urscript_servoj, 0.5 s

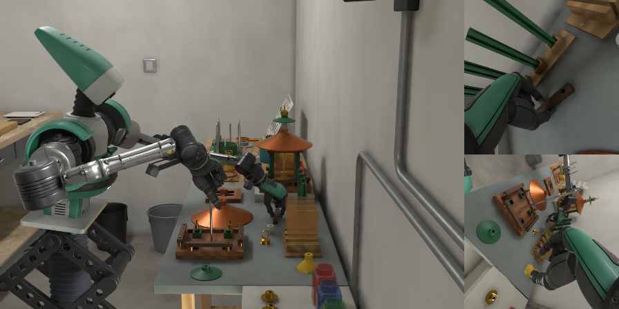R joints 100 85 -79 109 125 -69 -86, 470 -296 241, 46 5 -89, -13 99 -1, 19, tips 15 23 125, 15 71 125, 6 44 74, -10 40 66, -21 39 59. L joints 65 42 -64 84 33 -65 33, 642 251 16, 2 25 -97, -100 9 0, 3, tips 15 -34 125, 15 -61 126, 6 -43 73, -10 -40 65, -21 -39 59. Torso joints 226. Base. Camera 573 -1692 700, -4 97 -23, 100 4 -1
servoj([1.7475, 1.4916, -1.3739, 1.8975, 2.1739, -1.2089, -1.4982]) # right
rq_move(204) # right
set_thumb([0.015, 0.023, 0.125]) # right
set_index([0.015, 0.071, 0.125]) # right
set_middle([0.006, 0.044, 0.074]) # right
set_ring([-0.010, 0.040, 0.066]) # right
set_little([-0.021, 0.039, 0.059]) # right
servoj([1.1262, 0.7328, -1.1090, 1.4634, 0.5785, -1.1386, 0.5840]) # left
rq_move(247) # left
set_thumb([0.015, -0.034, 0.125]) # left
set_index([0.015, -0.061, 0.126]) # left
set_middle([0.006, -0.043, 0.073]) # left
set_ring([-0.010, -0.040, 0.065]) # left
set_little([-0.021, -0.039, 0.059]) # left
set_torso([0.226])
set_base([0.000, 0.000, 0.0000])

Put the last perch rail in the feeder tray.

servoj([1.7503, 1.4924, -1.3714, 1.8985, 2.1745, -1.2115, -1.4959]) # right
rq_move(203) # right
set_index([0.015, 0.070, 0.125]) # right
servoj([1.1526, 0.8153, -1.1213, 1.6145, 0.6623, -1.1429, 0.5028]) # left
rq_move(255) # left
set_thumb([0.016, -0.040, 0.123]) # left
set_index([0.017, -0.054, 0.124]) # left
set_middle([0.006, -0.044, 0.067]) # left
set_ring([-0.009, -0.040, 0.060]) # left
set_little([-0.020, -0.040, 0.055]) # left
set_torso([0.225])
set_base([0.000, 0.000, 0.0002])
